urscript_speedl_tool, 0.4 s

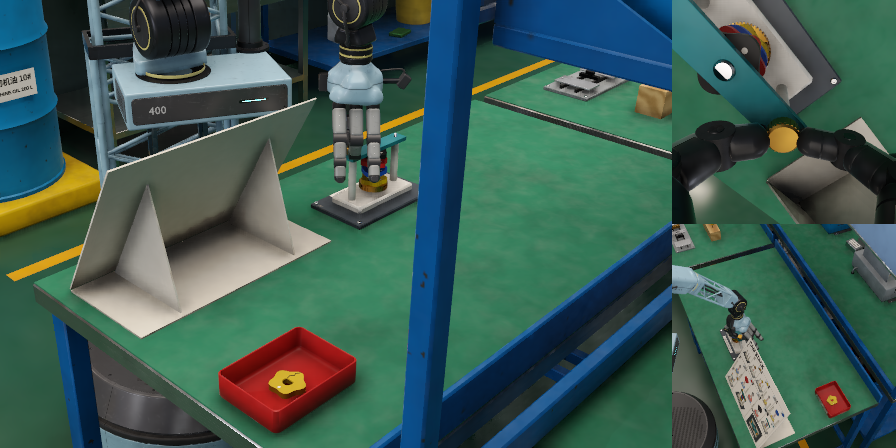R 43 665 1526, -1 100 -2, 7 -2 -100, 19, tips 0 -23 157, 30 104 173, 0 19 159, -30 101 174. Base. Camera 1640, 1 47 88, 100 -2 0

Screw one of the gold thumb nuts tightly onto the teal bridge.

speedl(in_tool([-0.002, -0.003, 0.000, 0.01, -0.01, 1.18]), a=5)
rq_move(248)
set_thumb([0.000, 0.000, 0.000])
set_index([0.000, 0.000, 0.000])
set_middle([0.000, 0.000, 0.000])
set_ring([0.000, -0.005, 0.002])
set_base([0.000, 0.000, 0.000])
